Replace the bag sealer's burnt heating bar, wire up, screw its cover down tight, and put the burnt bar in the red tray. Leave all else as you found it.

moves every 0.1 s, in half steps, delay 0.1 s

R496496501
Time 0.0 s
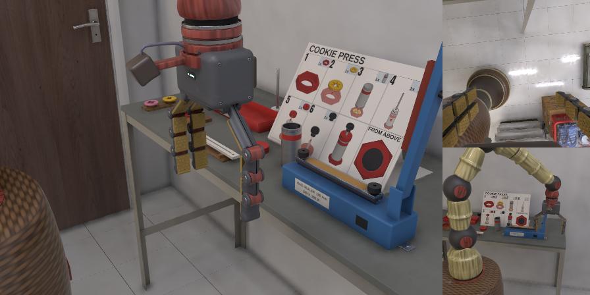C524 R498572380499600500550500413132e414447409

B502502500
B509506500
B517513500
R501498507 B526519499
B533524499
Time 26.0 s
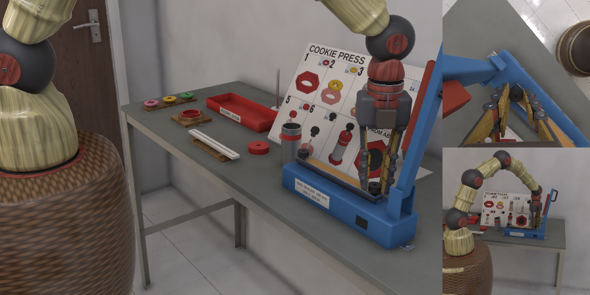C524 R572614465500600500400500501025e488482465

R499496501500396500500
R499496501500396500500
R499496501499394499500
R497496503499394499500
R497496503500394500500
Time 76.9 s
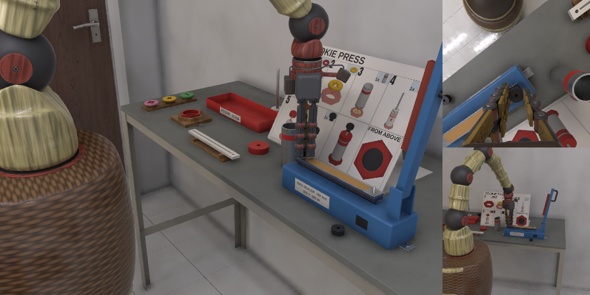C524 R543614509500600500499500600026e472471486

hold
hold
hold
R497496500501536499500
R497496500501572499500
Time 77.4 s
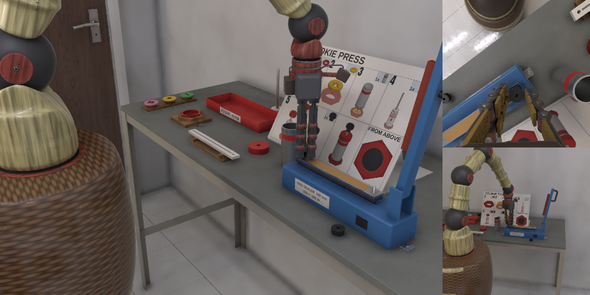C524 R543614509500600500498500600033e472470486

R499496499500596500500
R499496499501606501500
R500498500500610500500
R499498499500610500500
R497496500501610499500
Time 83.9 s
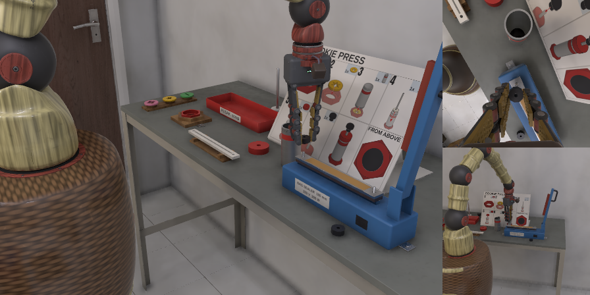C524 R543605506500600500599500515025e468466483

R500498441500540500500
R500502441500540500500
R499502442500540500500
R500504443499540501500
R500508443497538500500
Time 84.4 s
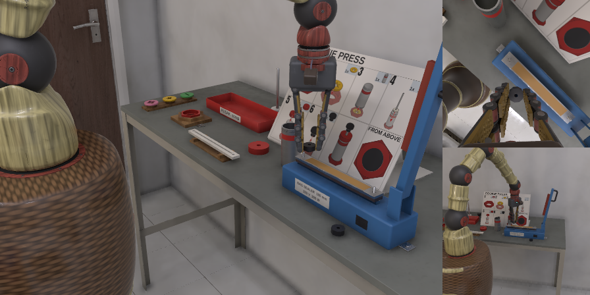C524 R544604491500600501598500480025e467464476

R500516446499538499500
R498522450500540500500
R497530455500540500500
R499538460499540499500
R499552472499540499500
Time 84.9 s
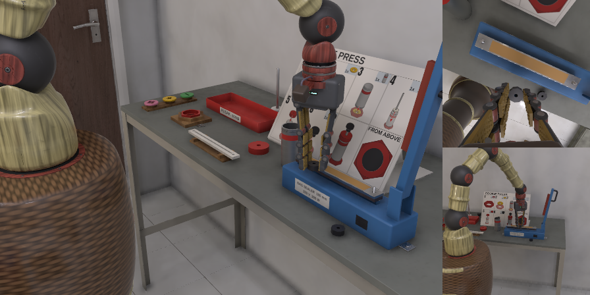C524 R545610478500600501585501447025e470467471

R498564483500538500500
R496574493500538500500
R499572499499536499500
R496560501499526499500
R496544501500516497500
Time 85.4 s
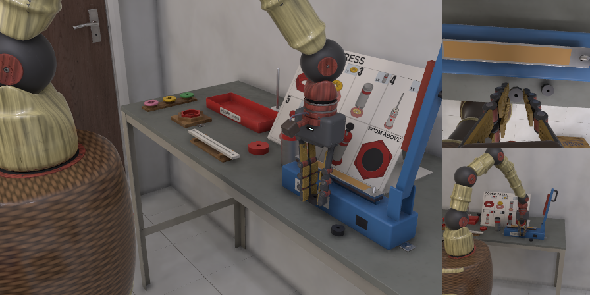C524 R545627473499600500561500421025e479476469

R499526501
R497514500500502500513
hold
hold
hold
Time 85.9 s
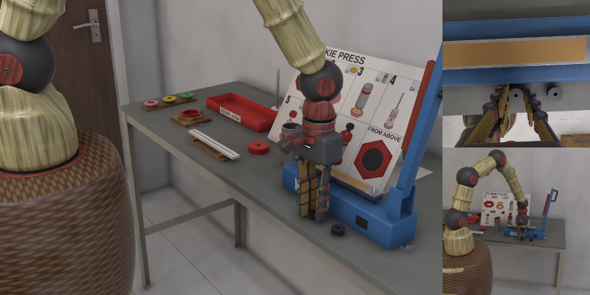C524 R545635473500600500555500417025e483481469

hold
hold
hold
hold
R497484503
R497466503
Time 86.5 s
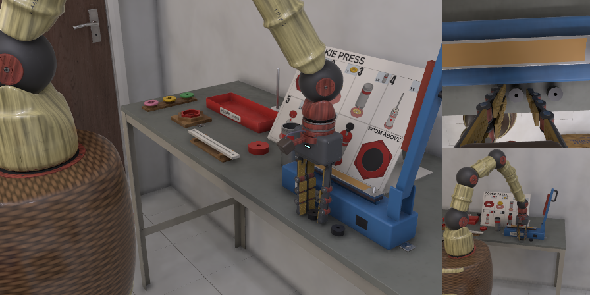C524 R545635473500600500555500417038e483481469

R499436501
R497412500
R499400501500504500500
R501408504500510500500
R507430510500522500500
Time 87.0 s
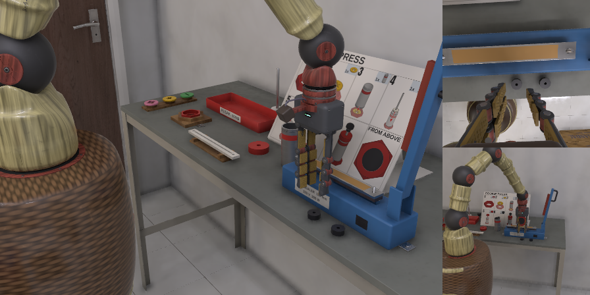C524 R545616474500600500554500416038e474471469

R509454516500534500500
R509472519501540501500
R510480518501540501500
R510484518500540500500
R508490517500540500500
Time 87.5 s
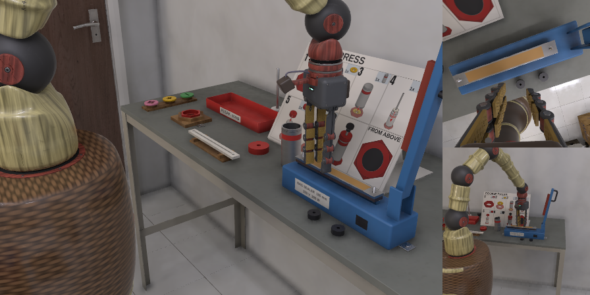C524 R548607478500600500525500403038e470466470

R509492519500540500500
R509494519500540500500
R509496519500540500500
R508498517501540499500
R508496517501540499500
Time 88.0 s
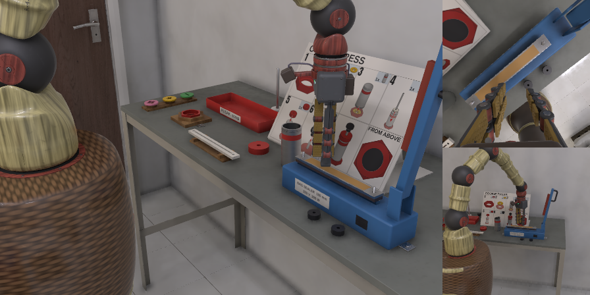C524 R550606482499600500489500401038e472467473

R510496518500540500500
R510498518500540500500
R509500516500540500500
R506502516501540499500
R506504516501538499500
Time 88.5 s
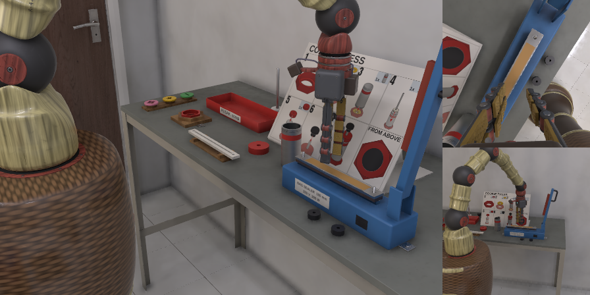C524 R553607487499600500454500411038e474469475

R506508513500538500500
R505510512500540500500
R504516510500540500500
R502520509500538497500
R501526504500532497500
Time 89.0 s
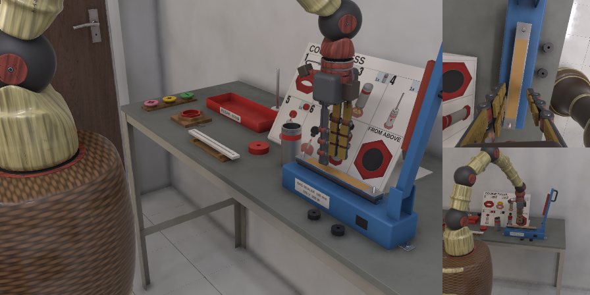C524 R555610490499600500426500433038e477472476

R499530501500524500500
R499526501500514500500
R499516501
hold
R494500500
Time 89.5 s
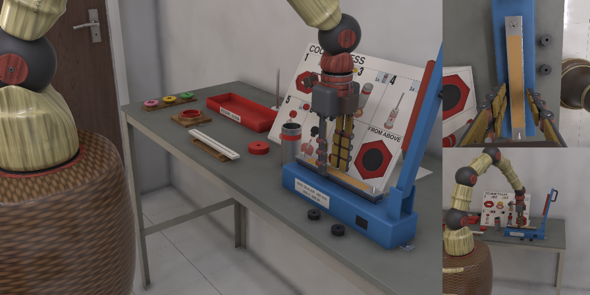C524 R556617490500600500417500445038e480475477

hold
R497498500500500500479
hold
hold
hold
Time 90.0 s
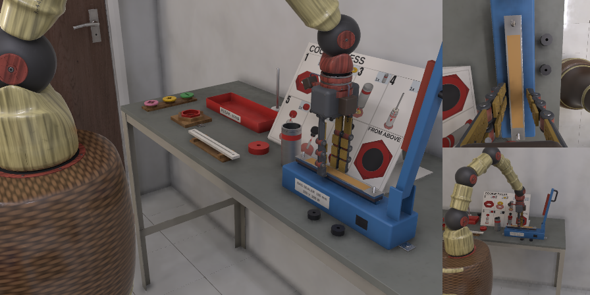C524 R556617490500600500417500445038e480476477

hold
hold
hold
hold
hold
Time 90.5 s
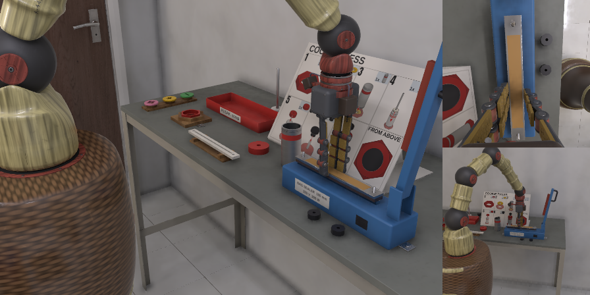C524 R556617490500600500417500445027e480476477

hold
hold
hold
R497486500
R497476500
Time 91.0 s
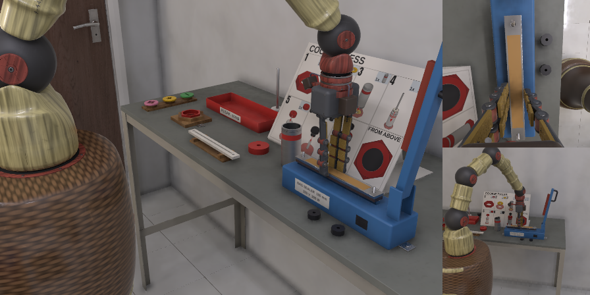C524 R556617490500600500417500445027e480476477

R499464501
R496460501
R491452505
R482450510
R458458525
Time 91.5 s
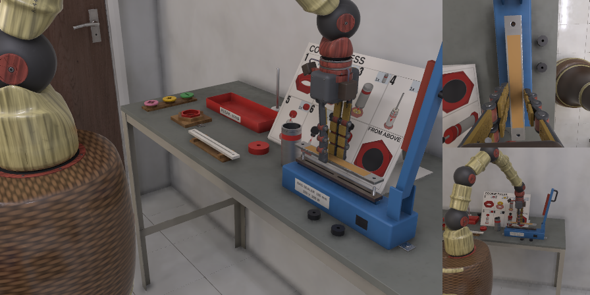C524 R555608491500600500417500445027e476471477

R430476542
R412492552
R407500555
R405504556
R408506556
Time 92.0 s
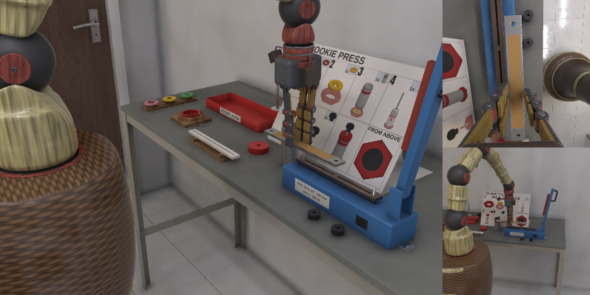C524 R536605502501600499417500445027e463463481

R415522550
R430542539
R456572523
R480592510
R493594501
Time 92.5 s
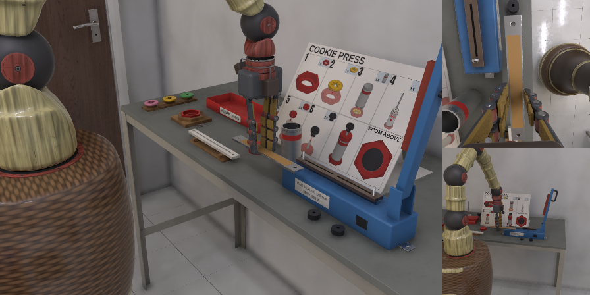C524 R518616512500600499417500445027e458463487

R499582499
R500560497
R497542497
R499524499
R499514499501500499511
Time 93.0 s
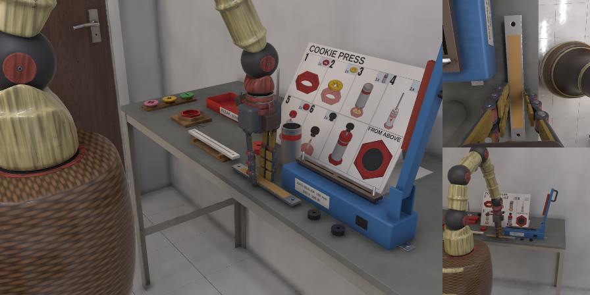C524 R518634512500600500417499445027e469474491

hold
hold
hold
hold
hold
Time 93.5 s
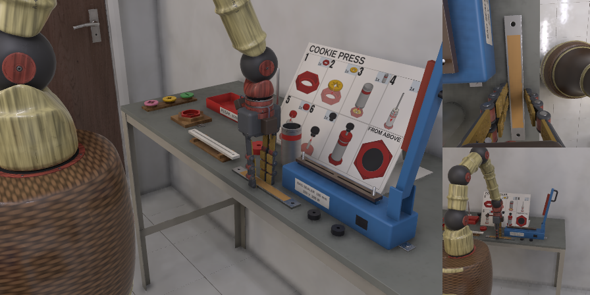C524 R518636512500600500417500445034e470475492

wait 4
R500498497
hold
hold
hold
R499486499
R497470497
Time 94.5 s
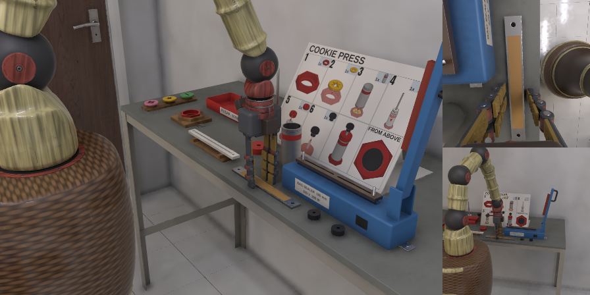C524 R518636512500600500417500445038e470475492

R499442499
R499420499
R500402497
R505398493
R526408481
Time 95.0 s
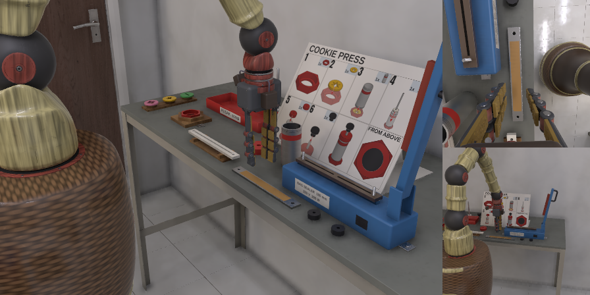C524 R519618512501600500417501445038e461466488

R550430468
R574462454
R588486445
R592498441
R591498442
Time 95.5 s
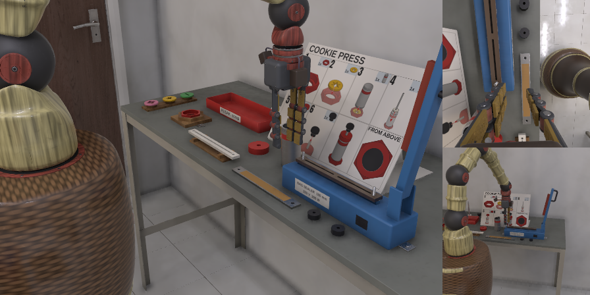C524 R535606503500600501417500445038e461463482

R581502446
R570508453
R554524464
R537540478
R518546490
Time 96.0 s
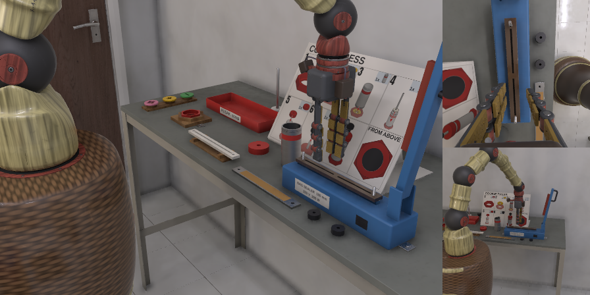C524 R554610491499600501417500445038e475470477

R504542496
R497530500
R496516501
Re518506505
hold
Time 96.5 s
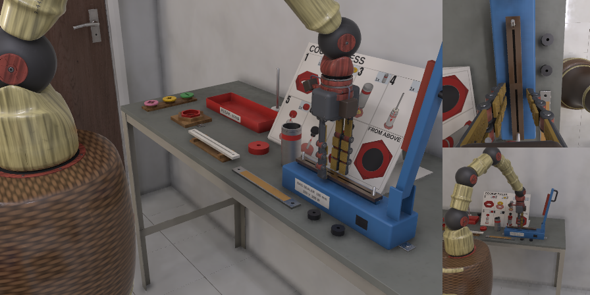C524 R556619490500600500417500445038e481476477

R497498500
R497496500500500500476
R497496500
hold
hold
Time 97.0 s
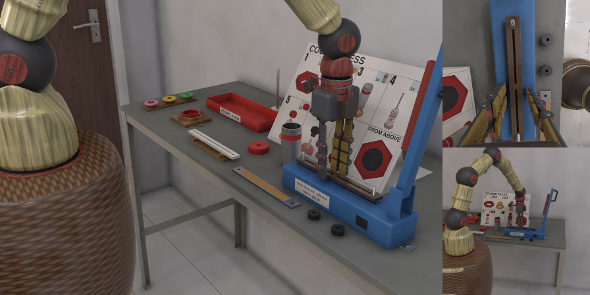C524 R556619490500600500417500445037e481476477

hold
hold
hold
hold
hold
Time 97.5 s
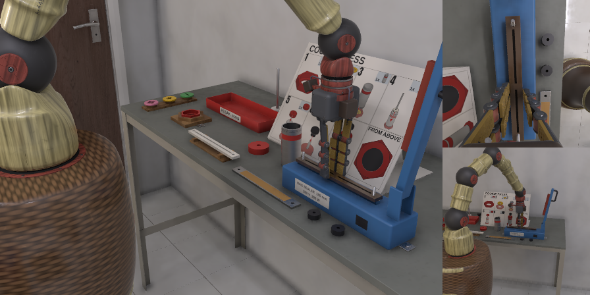C524 R556619490500600500417500445023e481476477

hold
hold
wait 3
R497496503
hold
hold
